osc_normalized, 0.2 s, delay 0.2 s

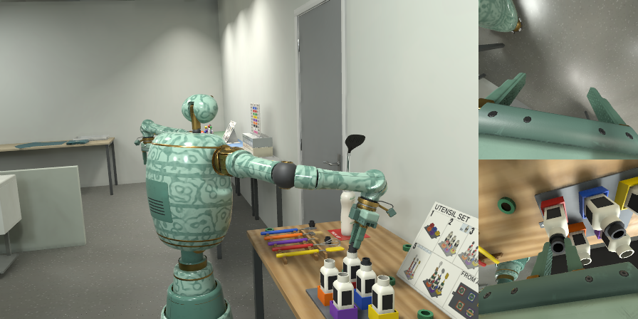R 177 -721 975, -28 16 -95, -50 -86 0, 23. L 195 677 1096, 0 0 -100, 0 100 0, 110. Base. Camera -990 -1540 1502, 63 76 -16, 76 -65 -5

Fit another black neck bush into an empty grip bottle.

[-0.030, 0.013, -0.032, -0.106, -0.190, 0.002, 0.98, 0.000, 0.000, 0.000, 0.000, 0.000, 0.000, -1.00, 0.000, 0.000, 0.000]
